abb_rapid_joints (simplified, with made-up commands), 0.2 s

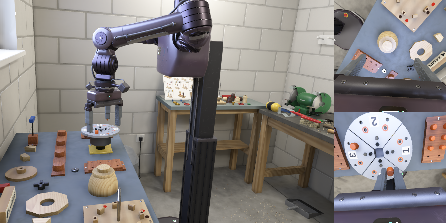R joints 85 22 -108 106 -73 -10 -7, 382 -49 165, 0 0 -100, 0 -100 0, 16. L joints 120 68 -133 105 -73 6 67, 439 381 252, 0 0 -100, 84 54 0, 110. Torso joints 915. Base. Camera 538 1333 552, -31 -92 -25, -95 30 7
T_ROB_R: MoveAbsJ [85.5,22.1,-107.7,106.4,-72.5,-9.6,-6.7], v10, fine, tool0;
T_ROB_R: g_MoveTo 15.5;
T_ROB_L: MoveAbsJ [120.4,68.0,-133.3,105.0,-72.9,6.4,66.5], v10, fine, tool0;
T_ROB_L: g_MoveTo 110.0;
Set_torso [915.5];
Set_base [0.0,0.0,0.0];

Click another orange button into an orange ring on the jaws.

T_ROB_R: MoveAbsJ [86.3,12.5,-108.8,99.8,-71.2,-7.1,-3.5], v300, fine, tool0;
T_ROB_R: g_MoveTo 0.0;
T_ROB_L: MoveAbsJ [120.3,68.0,-133.4,105.0,-72.7,6.3,66.6], v10, fine, tool0;
Set_torso [917.2];
